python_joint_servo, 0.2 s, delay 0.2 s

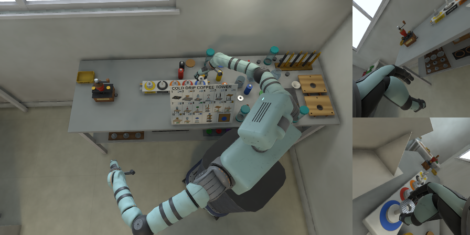R joints 47 46 -49 55 115 -59 -43, 561 -285 110, 0 0 -100, 55 83 0, 34, tips 13 16 105, 17 62 105, 4 63 105. L joints 14 81 -38 89 85 -31 12, 435 492 141, 0 0 -100, -99 13 0, 51, tips 13 -8 105, 18 -71 106, 4 -71 105. Torso joints 347. Base. Camera 28 403 1419, 30 -26 -92, -67 -75 -1
right.servo_j([0.815, 0.796, -0.858, 0.964, 2.015, -1.036, -0.748])
right.gripper.move(0.034)
right.move_thumb(0.013, 0.016, 0.105)
right.move_index(0.017, 0.062, 0.105)
right.move_middle(0.004, 0.063, 0.105)
left.servo_j([0.247, 1.410, -0.661, 1.562, 1.492, -0.547, 0.215])
left.gripper.move(0.051)
left.move_thumb(0.013, -0.008, 0.105)
left.move_index(0.018, -0.071, 0.106)
left.move_middle(0.004, -0.071, 0.105)
torso.move(0.347)
base.move(0.000, 0.000, 0.000)

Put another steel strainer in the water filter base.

right.servo_j([0.808, 0.775, -0.852, 0.932, 2.014, -1.030, -0.778])
right.gripper.move(0.019)
right.move_thumb(0.014, 0.026, 0.103)
right.move_index(0.017, 0.056, 0.104)
right.move_middle(0.004, 0.060, 0.104)
left.move_index(0.018, -0.072, 0.106)
